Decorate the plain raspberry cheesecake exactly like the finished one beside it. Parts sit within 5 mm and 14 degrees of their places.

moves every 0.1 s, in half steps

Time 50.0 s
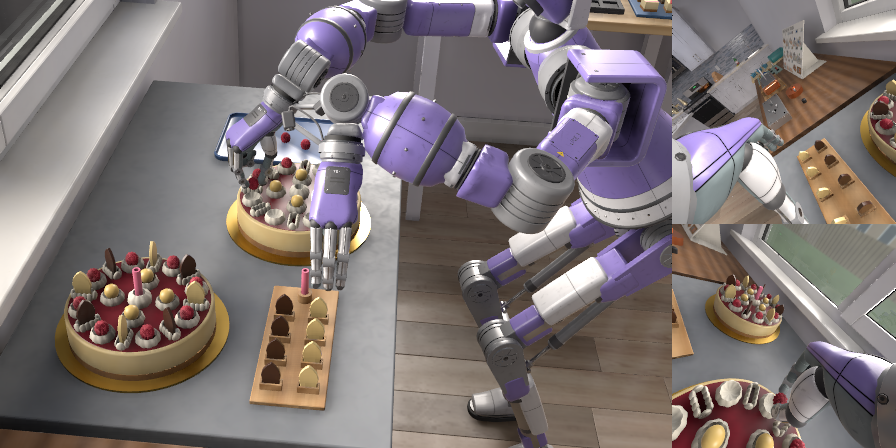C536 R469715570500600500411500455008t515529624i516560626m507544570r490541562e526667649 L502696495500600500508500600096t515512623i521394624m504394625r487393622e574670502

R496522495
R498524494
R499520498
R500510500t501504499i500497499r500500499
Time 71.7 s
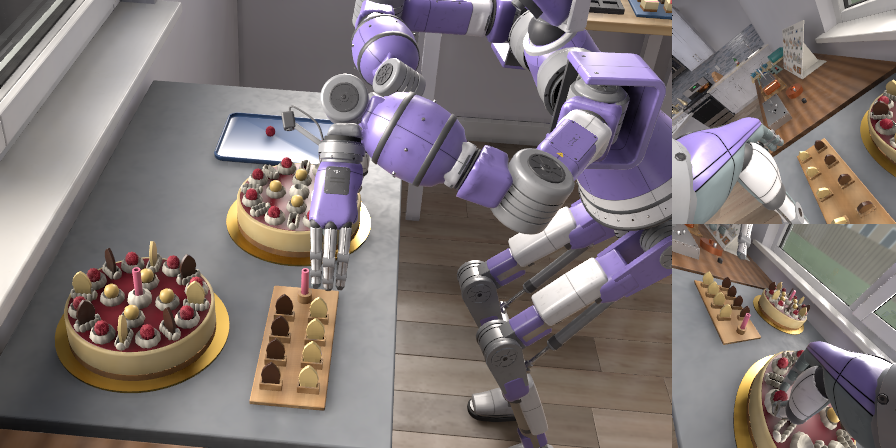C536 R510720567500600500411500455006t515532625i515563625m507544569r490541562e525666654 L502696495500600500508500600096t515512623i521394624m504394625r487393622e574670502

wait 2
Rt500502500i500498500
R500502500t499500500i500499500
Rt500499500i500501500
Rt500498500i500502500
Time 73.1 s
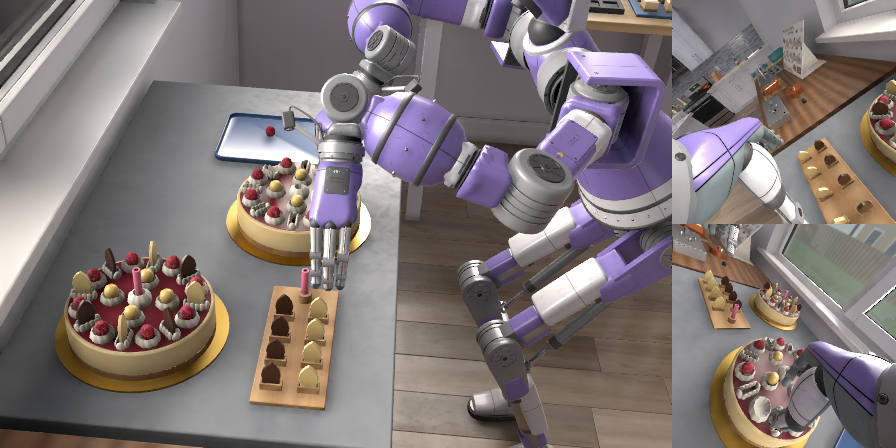C536 R508714588499600499415499447024t515520625i515574626m506543574r490540565e525664675 L502696495500600500508500600096t515512623i521394624m504394625r487393622e574670502

R490512602502488499500m500500501
R488514603502488499500
R488516603499486498500
R489520600499486498500
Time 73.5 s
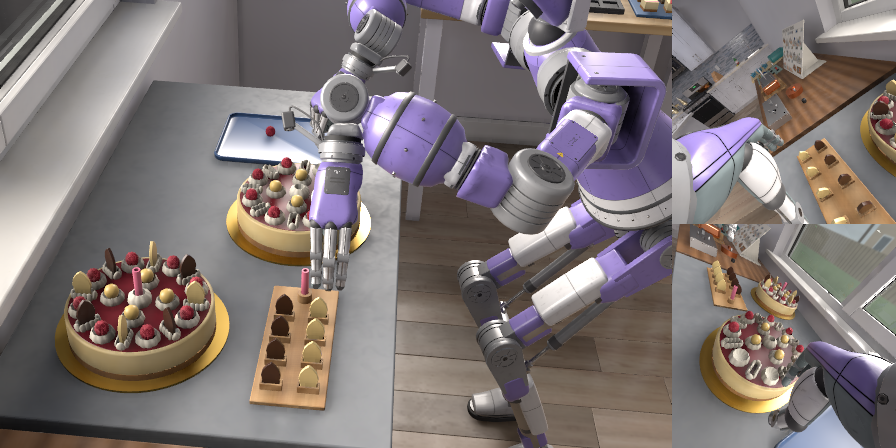C536 R505717611500600499421499438024t515520625i515574626m506543574r490540566e532667699 L502696495500600500508500600096t515512623i521394624m504394625r487393622e574670502

R489522600502488499500
R488524599502488499500
R489528600500486500500
R489532594500488500500
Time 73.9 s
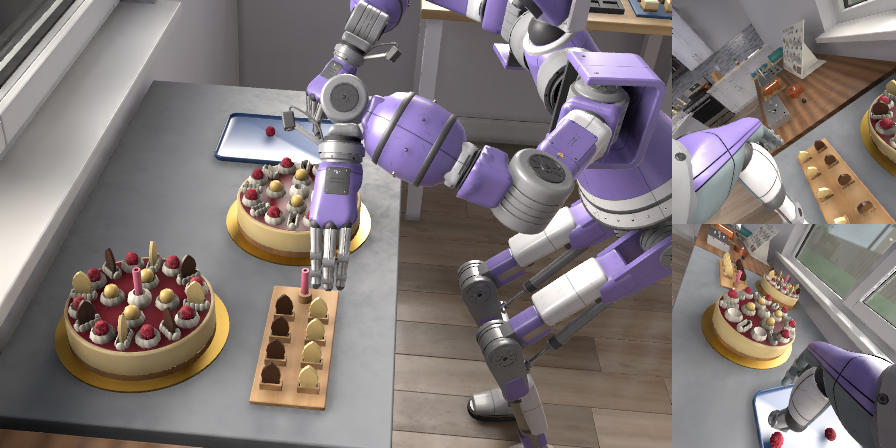C536 R503723633500600499428499431024t515520625i515574626m506543574r490540566e545672719 L502696495500600500508500600096t515512623i521394624m504394625r487393622e574670502

R492536574502490499500
R494538552502492499500
R495524527
hold
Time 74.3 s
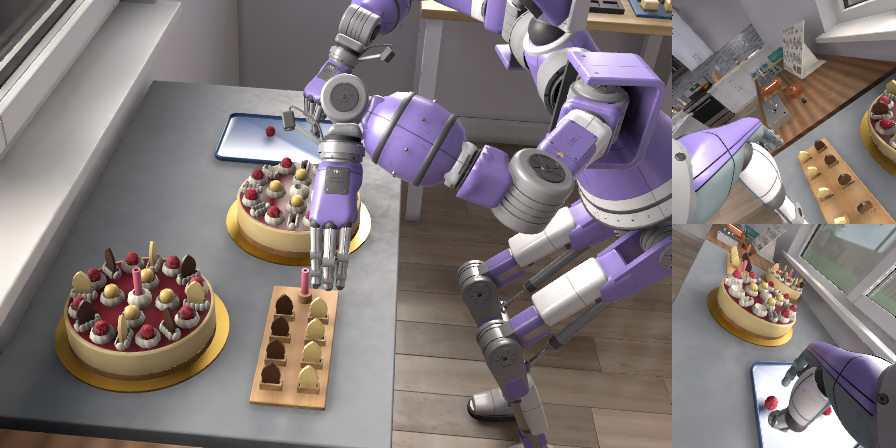C536 R501729643500600500431500428024t515520625i515574626m506543574r490540566e553675726 L502696495500600500508500600096t515512623i521394624m504394625r487393622e574670502

R500500500500500500500
hold
R500502500t500505500i500497500
R501512497t500507500i500495500e497498497
R501522497t500507500i500495500e497500497
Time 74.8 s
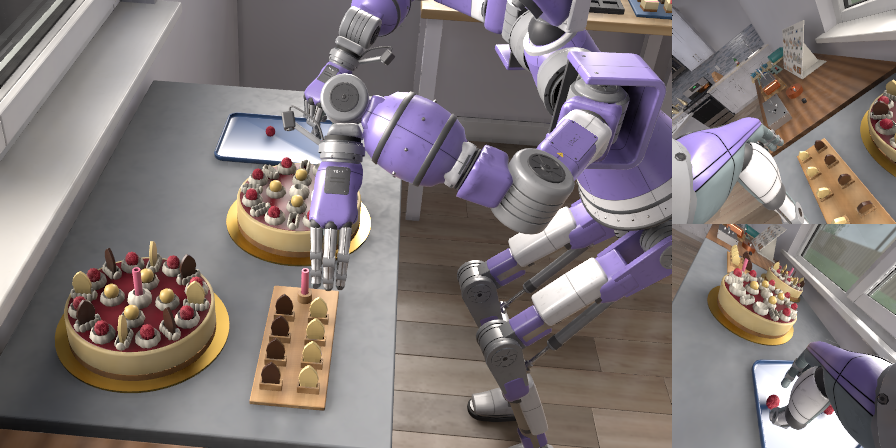C536 R502731642500600500431500428017t515525625i515571626m506543574r490540566e553675726 L502696495500600500508500600096t515512623i521394624m504394625r487393622e574670502

R501524497t500506500i500494500
R500522500t500506500i500494500
R500514500t500505500i500494500
R500508500t500506500i500494500
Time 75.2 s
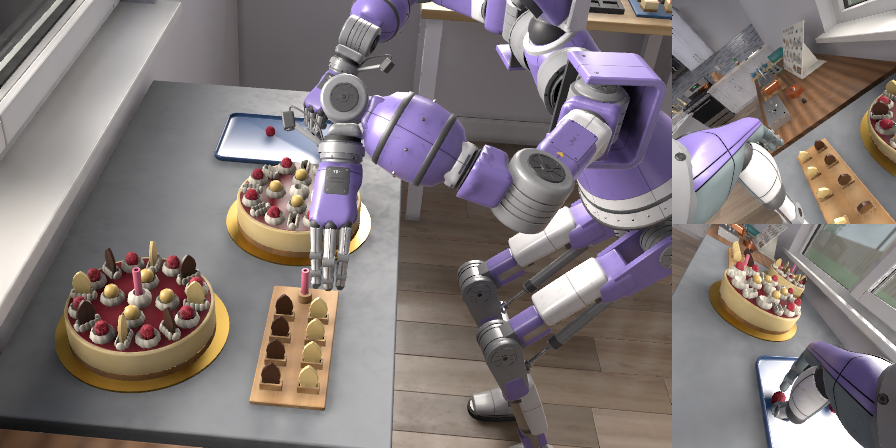C536 R502735642500600500431500428007t515532625i516564626m506543574r490540566e553677726 L502696495500600500508500600096t515512623i521394624m504394625r487393622e574670502

Rt500506500i500494500
Rt500503499i500497499
Rt500504498i500496498m500500498r500500499
R500498500m500500497r500500497
R500476496m500500497
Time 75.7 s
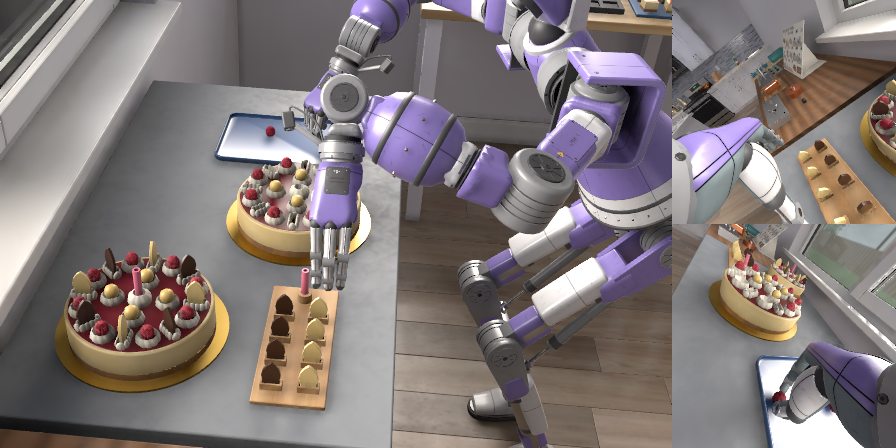C536 R502735642500600500431500428005t515533625i515562625m506544573r490541564e553677726 L502696495500600500508500600096t515512623i521394624m504394625r487393622e574670502

R501452487m500500497r500500498
R507444461
R511444434
R513452416e448472447
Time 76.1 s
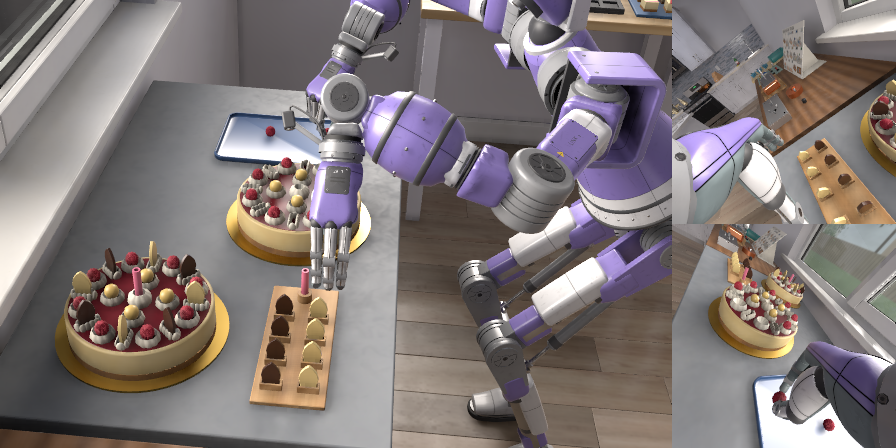C536 R503724634500600500431500428005t515533624i515562625m506544570r490541562e548673722 L502696495500600500508500600096t515512623i521394624m504394625r487393622e574670502

R513462410
R514470407
R516476406
R517478404e452482418
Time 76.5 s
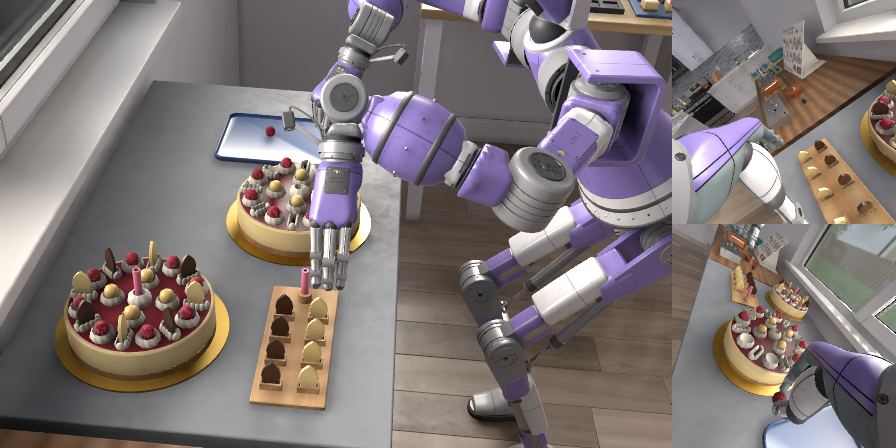C536 R506716613500600500431500428005t515533624i515562625m506544570r490541562e535668706 L502696495500600500508500600096t515512623i521394624m504394625r487393622e574669502

R516482406e458478413
R515486404
R515490409
R513500422
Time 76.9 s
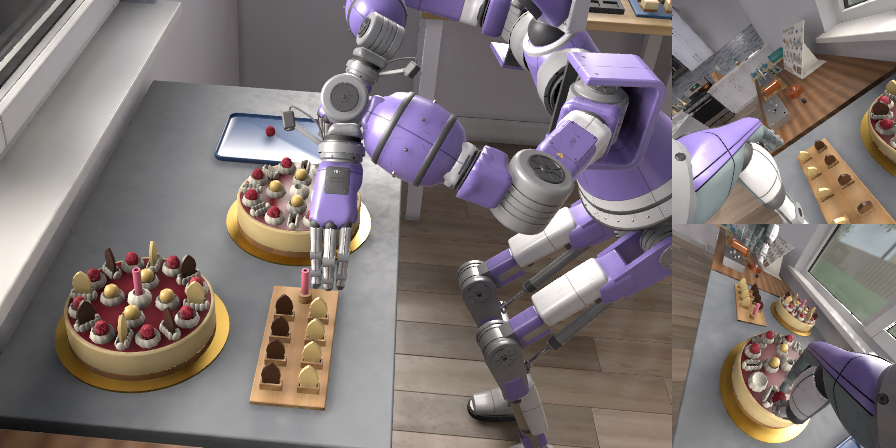C536 R510713593500600500431500428005t515533624i515562625m506544570r490541562e527665686 L502696495500600500508500600096t515512623i521394624m504394625r487393622e574670502

R511506438
R505506468
hold
hold
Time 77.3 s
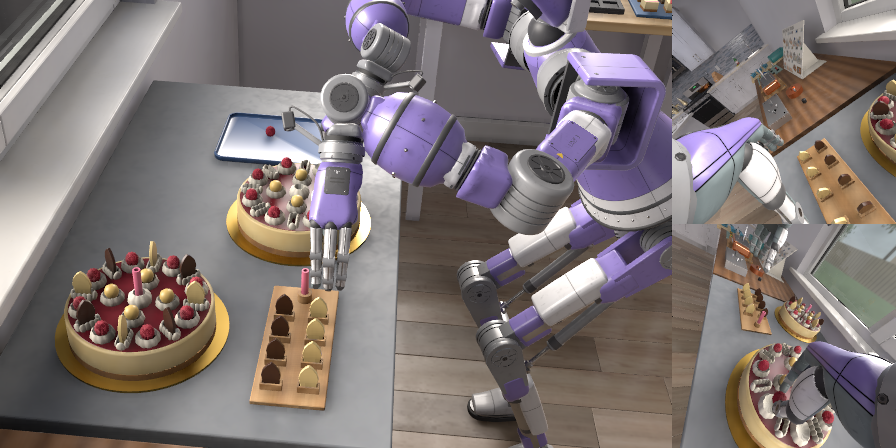C536 R511714584500600500431500428005t515533624i515562625m506544570r490540562e525665678 L502696495500600500508500600096t515512623i521394624m504394625r487393622e574670502

hold
hold
hold
R501512497
R501522497
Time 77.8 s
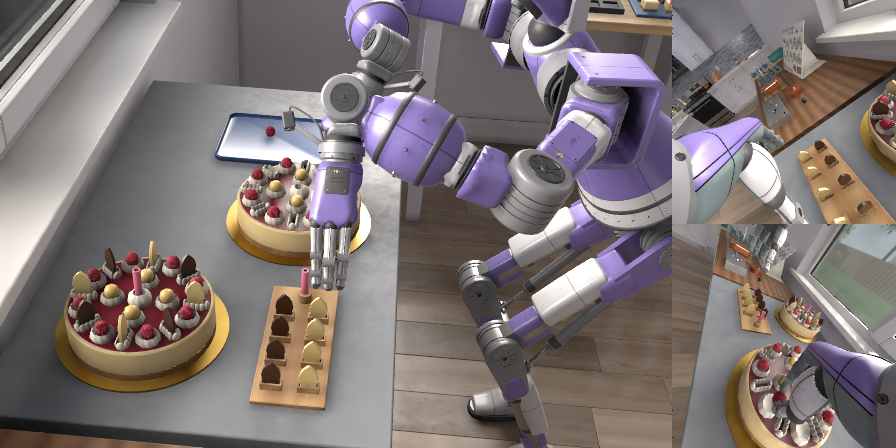C536 R511715584500600500431500428005t515533624i515562625m506544570r490541562e525666678 L502696495500600500508500600096t515512623i521394624m504394625r487393622e574670502

R501524497
R500518500
R500512500
hold
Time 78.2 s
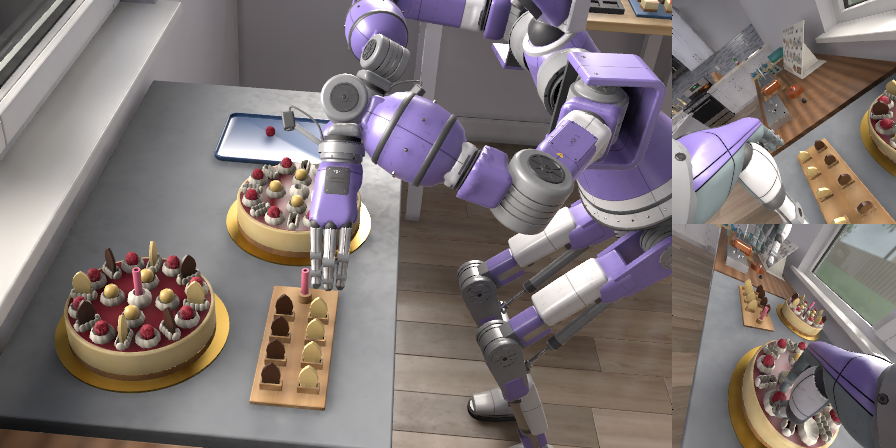C536 R511719584500600500431500428005t515533624i515562625m506544570r490541562e525668678 L502696495500600500508500600096t515512623i521394624m504394625r487393622e574670502

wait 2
Rt500502500i500498500
R500502500t499500500i500499500
Rt500499500i500501500
Rt500498500i500502500
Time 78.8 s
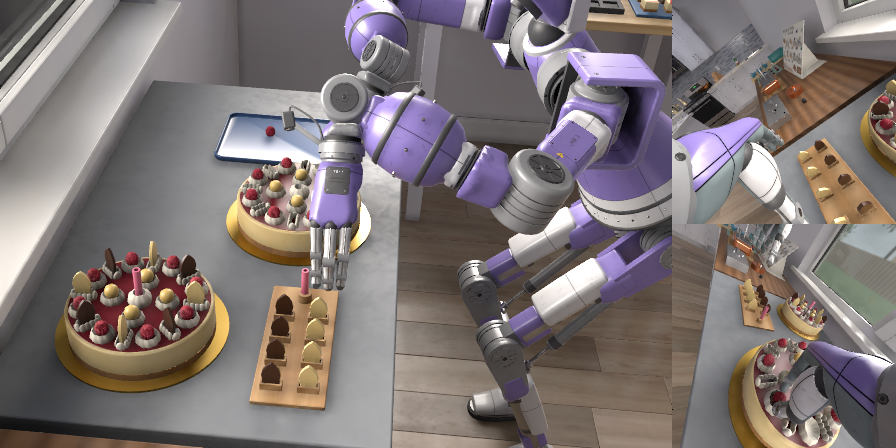C536 R511720584500600500431500428007t514531625i515563626m506544570r490541562e525668678 L502696495500600500508500600096t515512623i521394624m504394625r487393622e574670502

Rt501498500i500503500
R499496503t501497500i500503500
R493476511500502500500t501491500i500508500m500500502r500500501
R486460525500504500500t500490500i500509500r500500502
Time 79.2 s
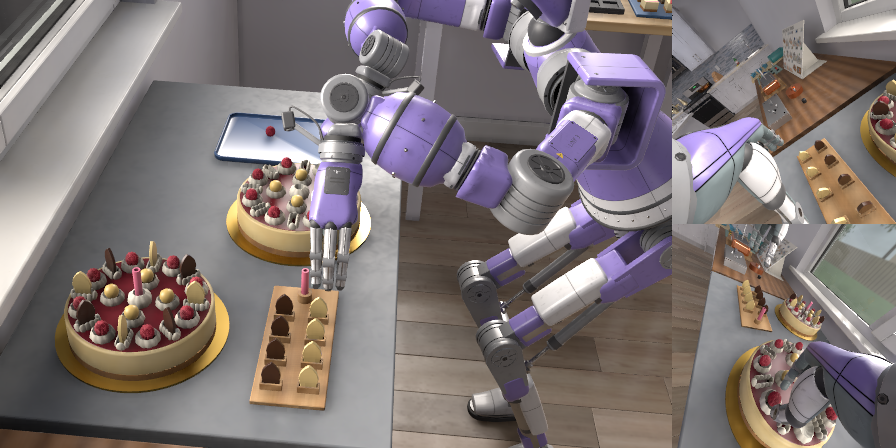C536 R510716586500600500430500428016t515525625i516569626m506544571r490540563e525667679 L502696495500600500508500600096t515512623i521394624m504394625r487393622e574670502

R469468554500508500500m500500502r500500503
R454486582500512500500m500500502
R446502595499512498500m500500502e525498578
R446508595500512500500m500500502r500500501e528504573
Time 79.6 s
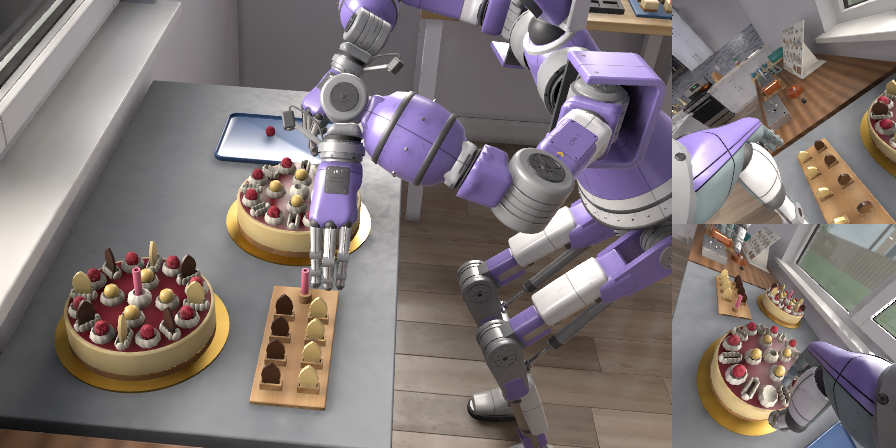C536 R500714603500600499425500434024t515520625i515574625m506543573r490540565e529665693 L502695495500600500508500600096t515512623i521394624m504394625r487393622e574670502

R447510593500514500500e529514570
R449516592502514499500e530514561 Le500498500
R447516591502512499500e532508556
R447518593500512500500e533512554
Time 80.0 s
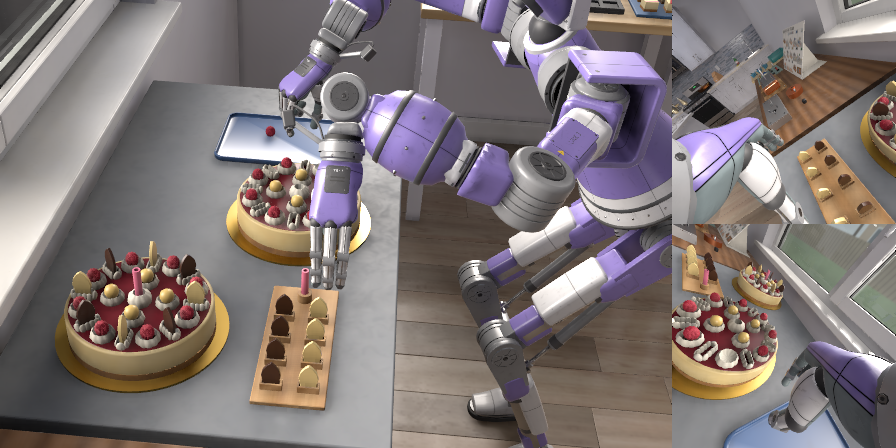C536 R488717624500600500418500442024t515520625i515574626m506543574r490540566e536668707 L502695495500600500508500600096t515512623i521394624m504394625r487393622e574669502

R449524592500514500500e531520548
R449526590500514500500e528516539
R446528589501514502500
R449532586501512502500
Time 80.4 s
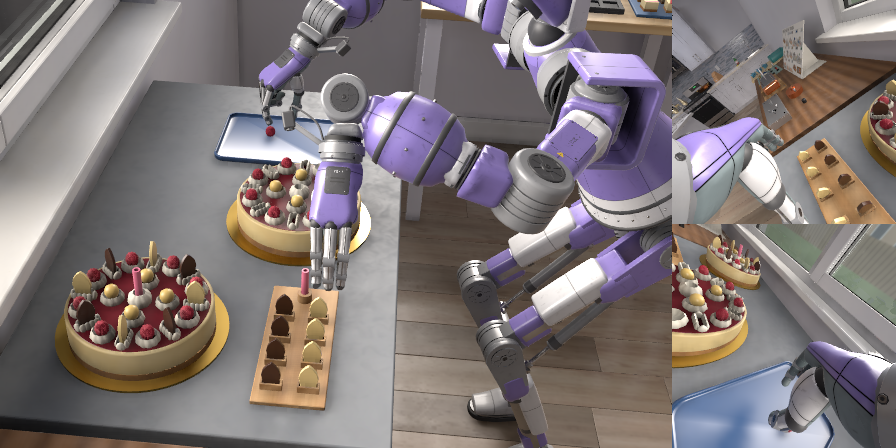C536 R477723644500600500413500451024t515520625i515574626m506543574r490540566e542672716 L502696495500600500508500600096t515512623i521394624m504394625r487393622e574670502

R460538571500510500500
R472538551500508500500
R487526527
hold
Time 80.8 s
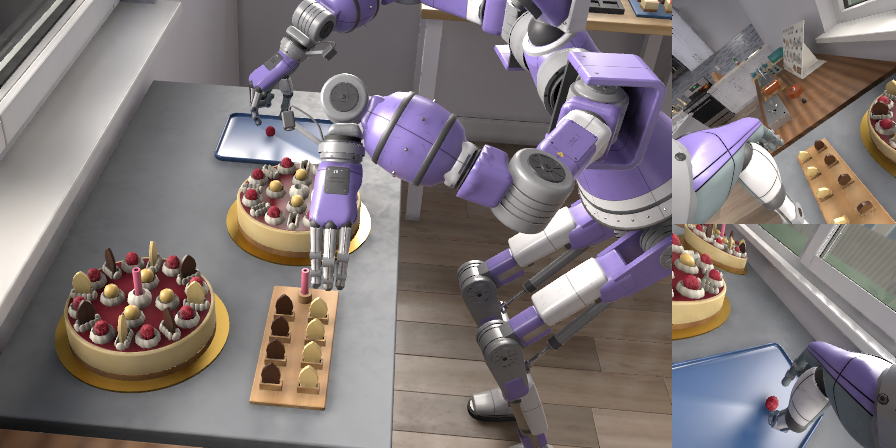C536 R472729653500600499411500455024t515520625i515574626m506543574r490540566e545675719 L502696495500600500508500600096t515512623i521394624m504394625r487393622e574670502

R500500500
hold
R500502500t500504500i499497500
R499512498t500506500i499495500
R500524496t500506500i500495500
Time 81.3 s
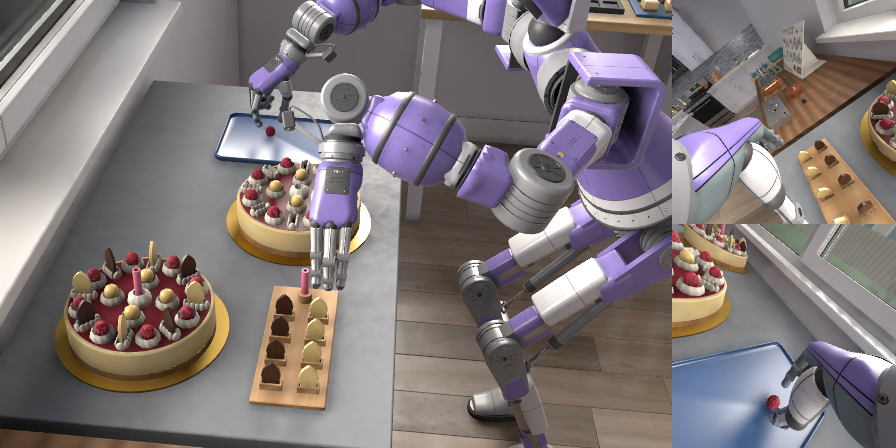C536 R472731653500600500411500455018t515524625i515571626m506543574r490540566e545676719 L502696495500600500508500600096t515512623i521394624m504394625r487393622e574670502

R501526497t500506500i500494500
R500522500t500505500i500494500
R500516500t500505500i500494500
R500508500t500505500i500494500
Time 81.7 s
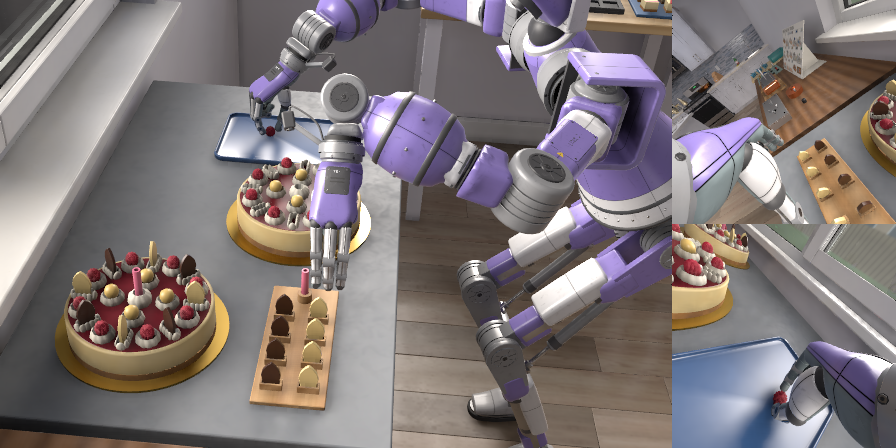C536 R472736653500600500411500455009t515530625i515564626m506543574r490540566e545678719 L502696495500600500508500600096t515512623i521394624m504394625r487393622e574670502

Rt500505500i501494500
Rt500503499i500496499
Rt500504498m500500498r500500498
R500498500m500500497r500500497
R502474495m500500497r500500497
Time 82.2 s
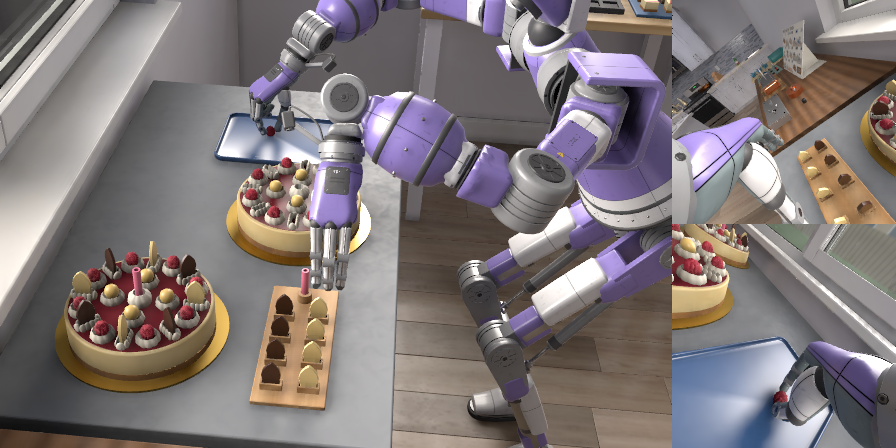C536 R472736653500600500411500455007t515531624i515563626m506544573r490541564e545678719 L502696495500600500508500600096t515512623i521394624m504394625r487393622e574670502

R507448485m500500497r500500498
R519440461e489470487
R533444434
R542452418
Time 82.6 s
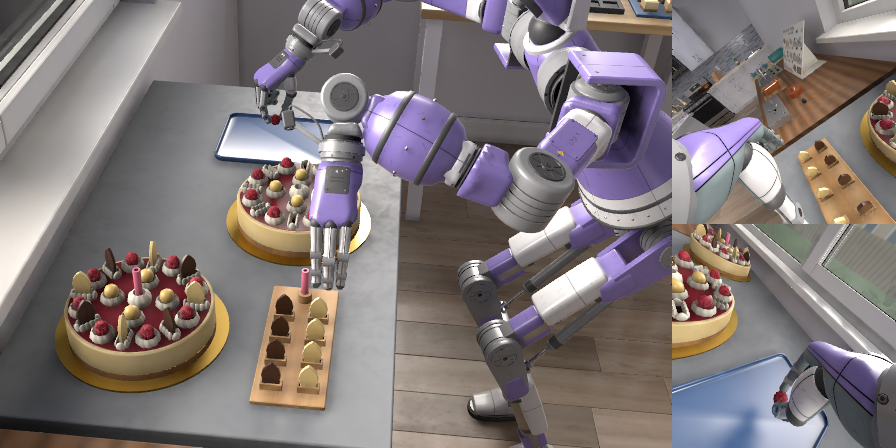C536 R476723644500600499411499455007t515531624i515563626m506544570r490540562e543672716 L502695495500600500508500600096t515512623i521394624m504394625r487393622e574670502

R543466415502502499500
R544470413
R545474410
R545480410e468476444
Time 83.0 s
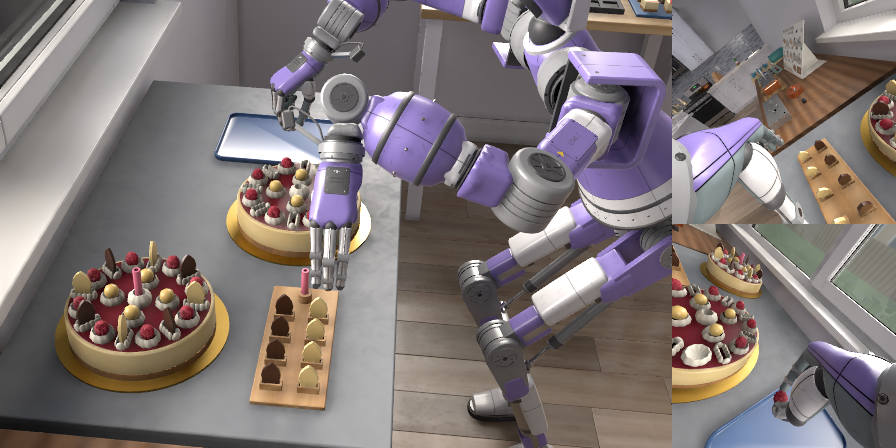C536 R486717625500600500410500456007t515531624i515563626m506544570r490540562e536669707 L502696495500600500508500600096t515512623i521394624m504394625r487393622e574670502

R546484408
R547488409
R545492410
R537500424
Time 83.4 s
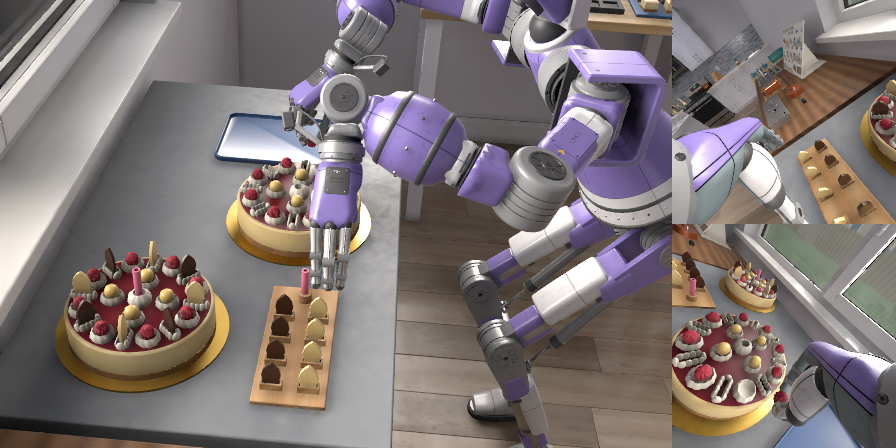C536 R496714605500600500410500456007t515531624i515563626m506544570r490540562e529665691 L502696495500600500508500600096t515512623i521394624m504394625r487393622e574669502

R527506443
R516506468
hold
hold
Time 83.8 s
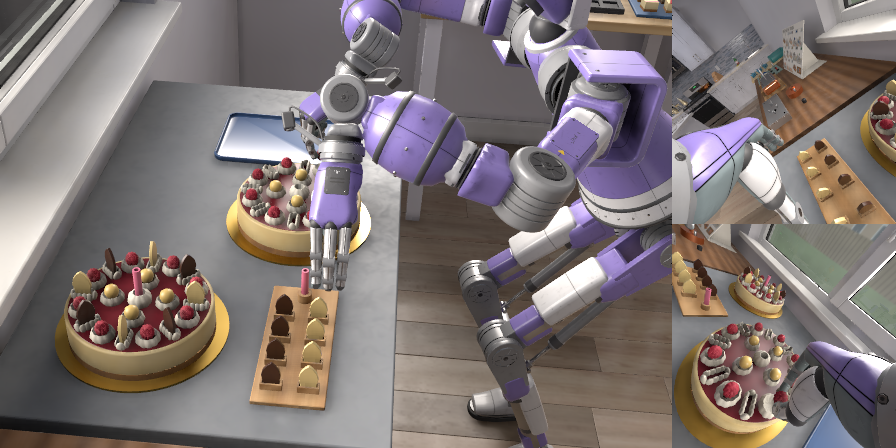C536 R500715597500600500410500456007t515531624i515563626m506544570r490540562e527665684 L502696495500600500508500600096t515512623i521394624m504394625r487393622e574669502

hold
R501512497t501503500i501496499m500500499r500501499
R503522497
R501524497
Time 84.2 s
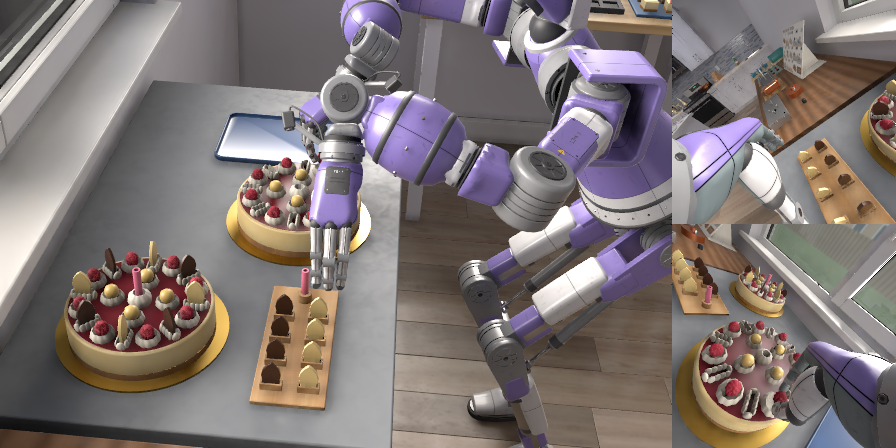C536 R500717597500600500410500456007t515531625i516562626m506544569r490541562e527667684 L502696495500600500508500600096t515512623i521394624m504394625r487393622e574669502

R500520500
R500510500
hold
hold
Lm500501500
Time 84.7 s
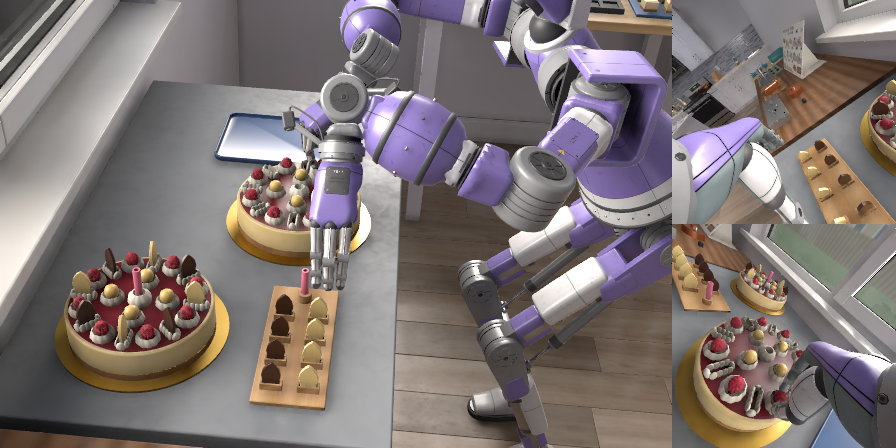C536 R500720597500600500410500456007t515531625i516562626m506544569r490541562e526668684 L502696495500600500508500600096t515512623i521394624m504394625r487393622e574669502

Li498500500m500515500r500508501
Li496500500m500547485r500538496
Li495500500m501554465r502562471
Lm502540454r502552451
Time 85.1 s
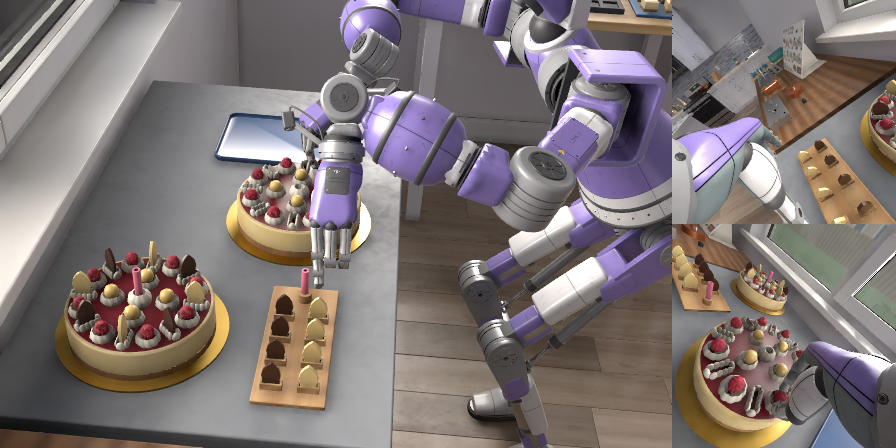C536 R500720597500600500410500456007t515531625i516562626m506544569r490541562e526668684 L502696495500600500508500600076t515512623i517395624m505448600r488448604e574669502

Li498500500m502516466r503524452
hold
Lm501501495r501501493
Lr500500498
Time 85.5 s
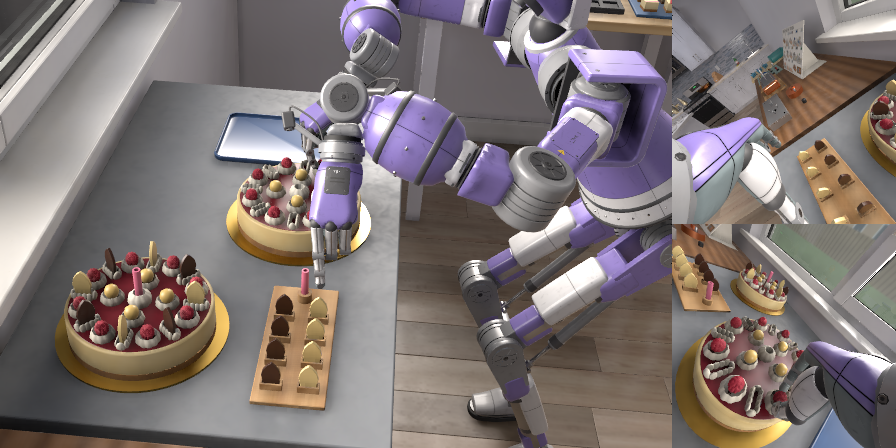C536 R500720597500600500410500456007t515531625i516562626m506544569r490541562e526668684 L502696495500600500508500600072t515512623i515394624m507456575r490460568e574669502

Rt500502499i500498499 Lt500495501i500505501m500500499
R500502500t500499500i500499500 Lt500489502i500511502
Ri500501500 Lt500488501i500511501
Rt500499500i500502500 Lt500488500i500513500
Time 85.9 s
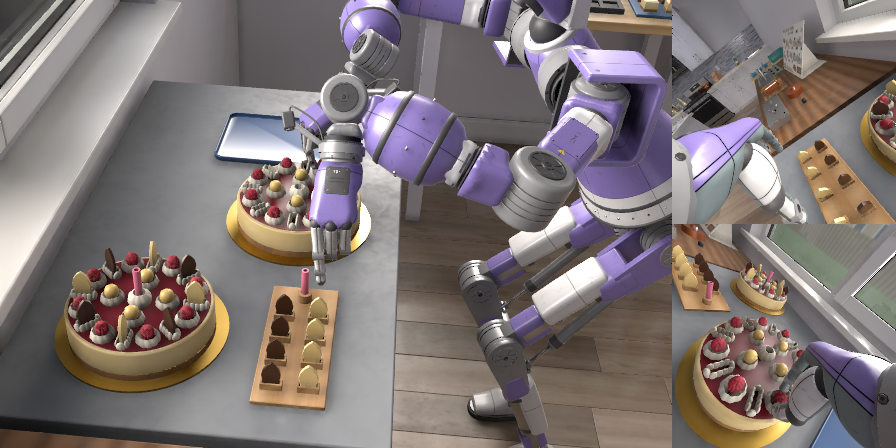C536 R500720597500600500410500456009t515530625i516563626m506544569r490541562e526668684 L502696495500600500508500600054t515500625i515407626m506456574r490460567e574669502

Rt500498500i500503500 Lt500490500i500511500
Rt500497500i500503500 Lt500489500i500512500
R501486502t500492500i500508500m500500502r500499502 L500510506t500488500i500512500
R501458508t500491500i499509500m500499503r500499503 L498526518t500490500i500512500
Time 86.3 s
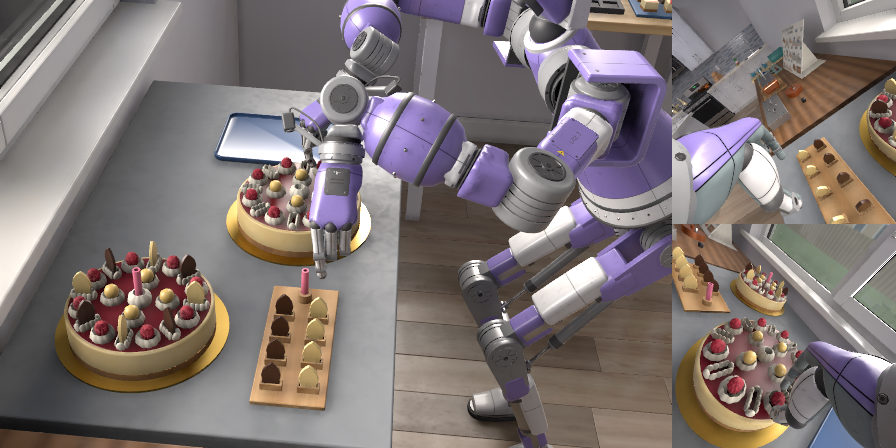C536 R500718597500600500410500456018t515524625i516570626m506544570r490541563e526668684 L502697496500600500508500600032t515486625i515423625m506456574r490460567e574669502

R502440529m500499503r500499503 L496544529t500491500i500512500
R506438562m500500503r500500502 L495560538t500491500i500505500
R509444586 L496570540t500491500i500505500
R511456596r500500501 L497574537t500495499i500509499m500500499r500500499
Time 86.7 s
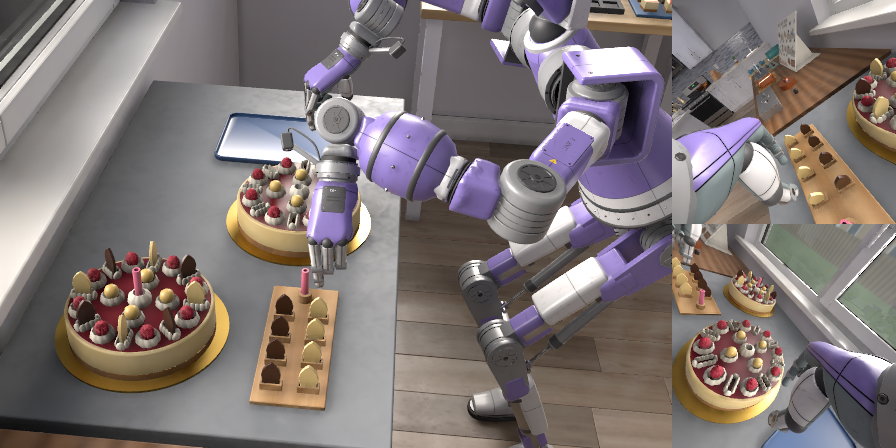C536 R502705612499600500410499456025t515519625i515574626m506543573r490541565e531662696 L501711504500600500508500600017t515476625i515432626m506456574r490460567e573675503

R510466599 L498570529t500499500i500502500m499500500
R509470603m500500501 L498560518t500496499i500503499e495518504
R511478603 L499536509t500498500i500498500m500500501e500504500
R510482605 L500516504e500502500
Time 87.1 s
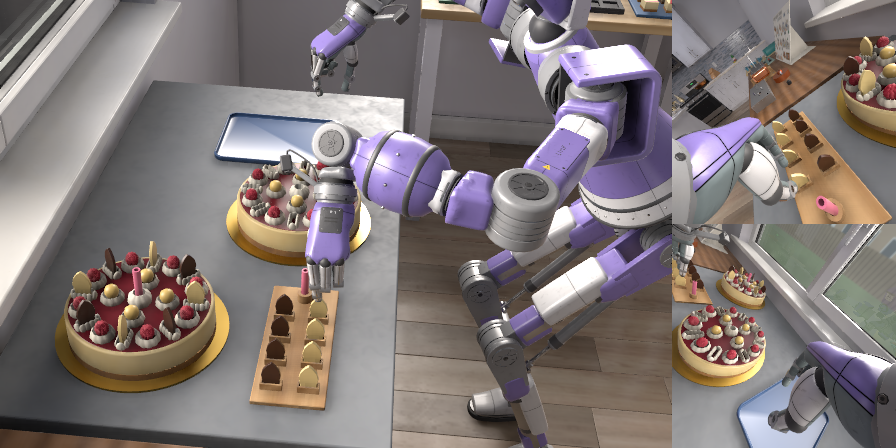C536 R504699634500600500410500456025t515519625i515575626m506543574r490540566e544662716 L501722507500600500508500600012t515473624i516435625m506456574r490460566e572679503

R509490597
R509498580 Li499499500
R505504554
R501504521
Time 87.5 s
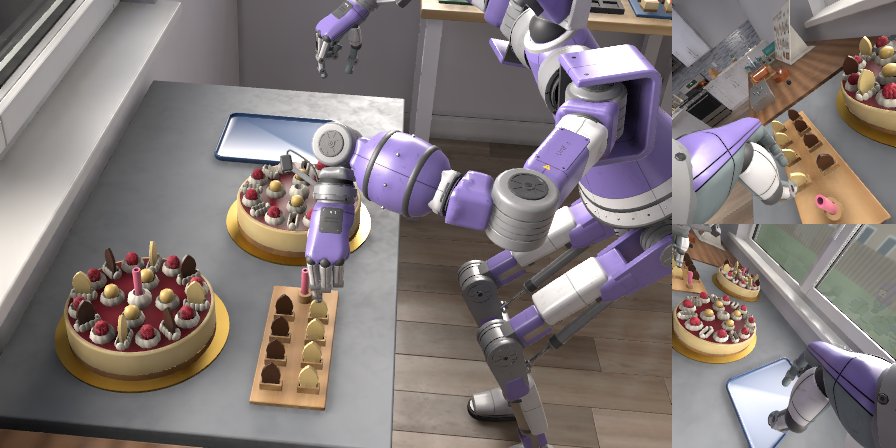C536 R506698649500600500410500456025t515519625i515575626m506543574r490540566e557665728 L501722507500600500508500600013t515473624i515434625m506456575r490460566e572679503

R500502504
hold
hold
L501514497t499495500i500504500
L501528497
